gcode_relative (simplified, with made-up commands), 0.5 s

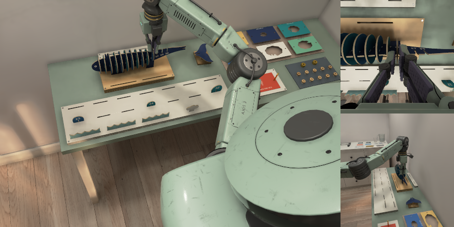R 812 -1 122, 1 -1 -100, -1 -100 1, 7. Base. Camera 48 266 971, 47 -24 -85, -31 -94 9

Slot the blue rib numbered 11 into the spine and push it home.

G91 G1 X-0.2 Y-1.7 Z15.9 A-0.1 B-0.1 C-7.9 S12.0
